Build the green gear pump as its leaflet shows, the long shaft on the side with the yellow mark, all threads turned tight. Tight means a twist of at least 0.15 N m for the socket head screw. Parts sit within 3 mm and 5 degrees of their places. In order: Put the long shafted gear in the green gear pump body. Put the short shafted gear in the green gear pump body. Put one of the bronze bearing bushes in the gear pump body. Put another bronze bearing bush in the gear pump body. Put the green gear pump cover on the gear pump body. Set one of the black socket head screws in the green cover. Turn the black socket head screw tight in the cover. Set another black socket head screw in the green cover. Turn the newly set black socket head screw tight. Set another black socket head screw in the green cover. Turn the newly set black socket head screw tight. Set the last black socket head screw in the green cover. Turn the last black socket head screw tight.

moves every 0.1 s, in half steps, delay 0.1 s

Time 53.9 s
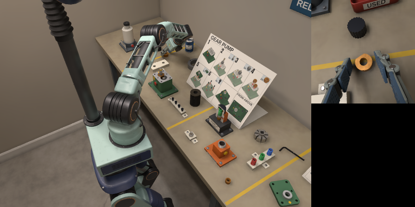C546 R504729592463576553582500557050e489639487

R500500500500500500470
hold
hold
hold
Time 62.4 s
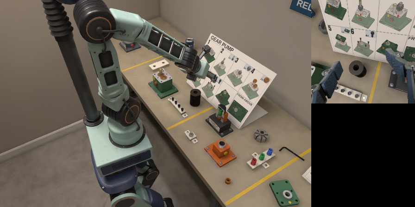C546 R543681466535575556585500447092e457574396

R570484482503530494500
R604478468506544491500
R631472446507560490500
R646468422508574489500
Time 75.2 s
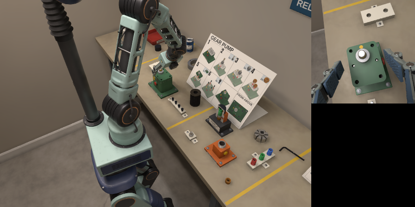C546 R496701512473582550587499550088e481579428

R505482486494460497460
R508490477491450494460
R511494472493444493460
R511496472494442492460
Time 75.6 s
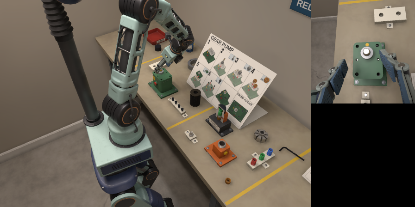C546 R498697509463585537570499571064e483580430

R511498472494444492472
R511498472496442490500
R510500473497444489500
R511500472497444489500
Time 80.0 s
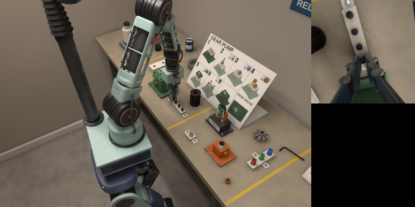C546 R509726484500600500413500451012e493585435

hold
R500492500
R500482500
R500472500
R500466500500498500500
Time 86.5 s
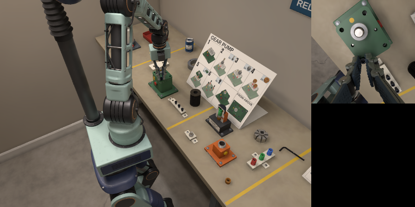C546 R494706503500600501600500508011e466581441

hold
R504502499500500500500
hold
hold
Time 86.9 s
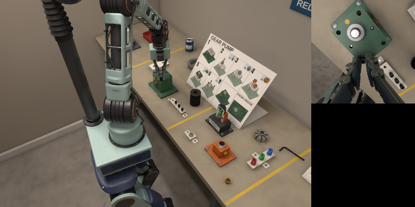C546 R494706503500600501600500506011e466581441

R501502499
R500500500499498499510
R500500500499498499507
R500500500500500500500
hold
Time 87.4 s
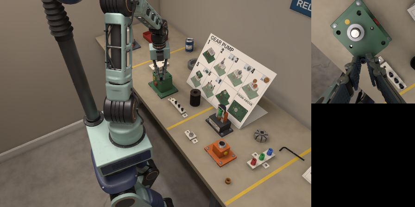C546 R494706503500600500600500506018e466581441

R500500500500492500500
R500500500500450500500
R500502500500406500500
R501502499500386500500
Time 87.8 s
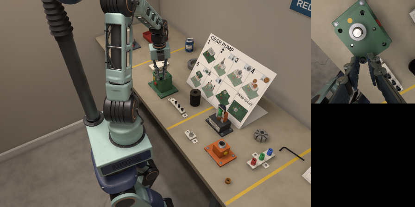C546 R494706503500600500598500522019e466581441

R500502497500384500500
R499500499500384500500
R500500500500384500500
R501500501500382500500
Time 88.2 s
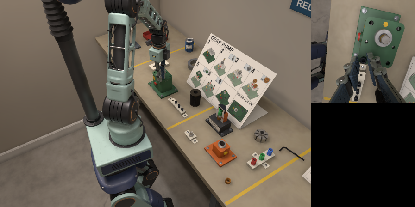C546 R494707502500600500546500589019e470581439

R500500500501384501500
R500500500501386501500
R500500500500382500500
R500500500500382500500
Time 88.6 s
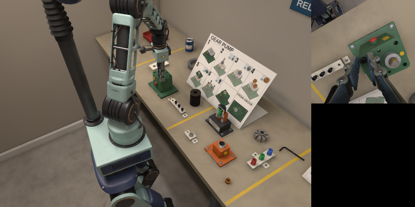C546 R495707503500600501461500592019e474581438

R500500500500382500500
R500500500500386500500
R500502500500384500500
R500502500500382500500
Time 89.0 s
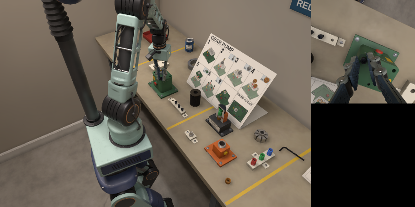C546 R495707503500600500404500528019e478581437

R500500500500384500500
R500498500500384500500
R500500500500384500500
R500502500501384501500
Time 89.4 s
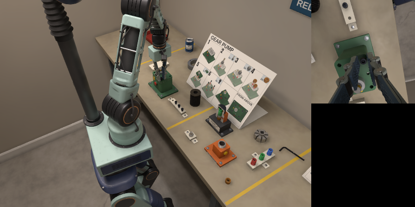C546 R495707503500600500418500442019e482582435

R500500500501384501500
R500500500501384499500
R500500500501382499500
R500500500500384500500
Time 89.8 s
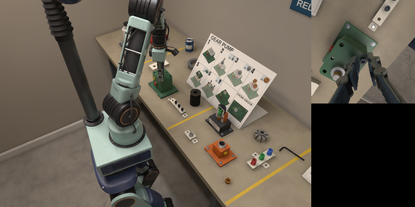C546 R495707503500600500504500400019e489583433

R501500499500384500500
R500502500500384500500
R500500500500394500481
R500500500501434501500
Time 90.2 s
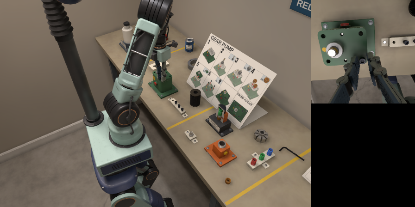C546 R495707503500600500579500439019e497586431

R500500500501476501500
hold
hold
hold
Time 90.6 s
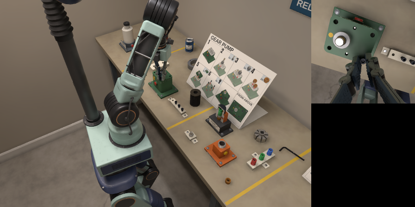C546 R495707503500600501590500456011e498586431

R501500499499508499500
R501500499499550499500
R501500499500594500500
R501500499500612500500
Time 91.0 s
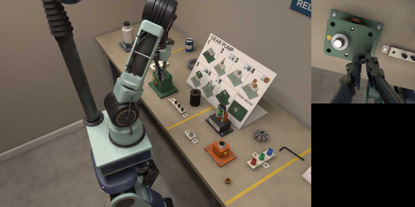C546 R495707503500600500581500442011e497586431

R501500499497618500500
R501500499497618500500
R501500499499620499500
R501500499499616499500
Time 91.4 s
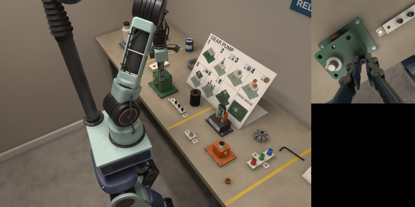C546 R495707503500600500508500400011e489583433

R501500499500616500500
R501500499499618501500
R501500499497616500500
R500500500497616500500
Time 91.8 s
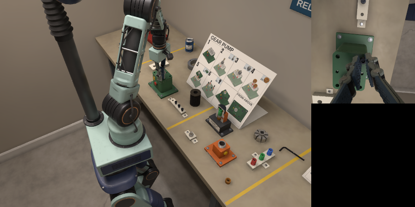C546 R495707503500600501428500431011e483582435

R501500499499618499500
R501500499500616500500
R501500499500616500500
R501500499499618499500
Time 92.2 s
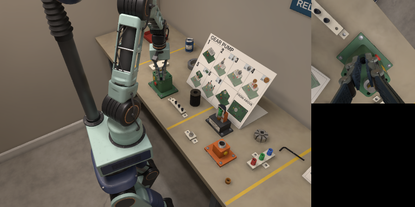C546 R495707503500600501403500522011e478581437

R501500499499618501500
R501500499499618501500
R501500499499616499500
R501500499499616499500
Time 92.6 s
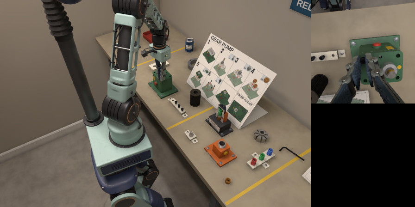C546 R495707503500600500456500590011e474581438

R501500499500618500500
R501500499500618500500
R501500499499616499500
R501500499497618500500
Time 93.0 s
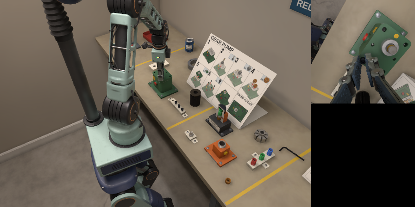C546 R494707503500600501531499595011e471581439

R501500499499618501500
R501500499500614500500
R501500499499608499500
R501500499499568499500
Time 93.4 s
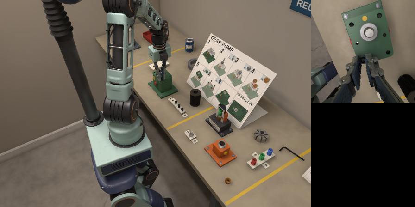C546 R494707503500600501596500527011e467581441

hold
hold
R501500499500500500500
hold
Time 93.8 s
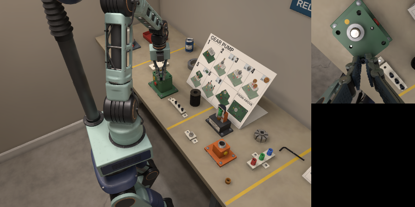C546 R494707503500600500600500506011e466581441

hold
R501500499500498500510
R501500499500498500507
hold
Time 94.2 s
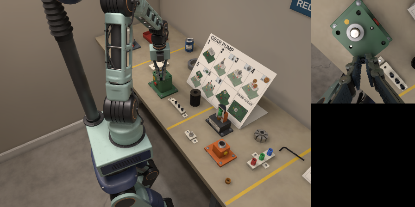C546 R495707503500600501600500506015e466581441

hold
R499500501499490499500
R499500501500450500500
R499500501500408500500
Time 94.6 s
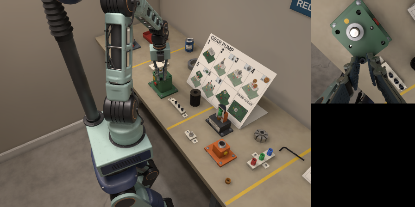C546 R495707503500600500599500514018e467581441

R501500499500386500500
R500500500500384500500
R500500500500382500500
R500500500500384500500
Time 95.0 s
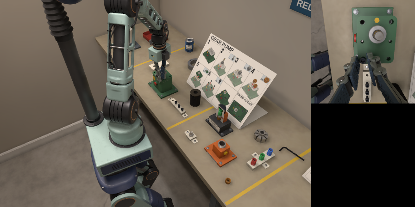C546 R495707503500600500564500577018e470581440

R500500500500384500500
R500500500500384500500
R500500500500382500500
R500500500500384500500
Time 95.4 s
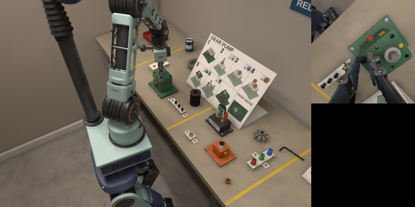C546 R495707503501600500481500598018e473581439

R500500500500386500500
R500502500500386500500
R500502500500382500500
R500500500500384500500
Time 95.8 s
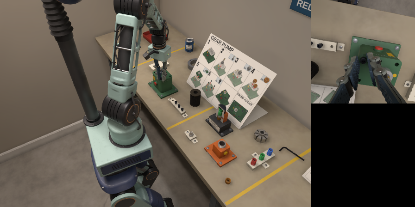C546 R495707503501600500408500538018e478581437

R501500499500384500500
R500500500500382500500
R500500500500384500500
R500500500500384500500
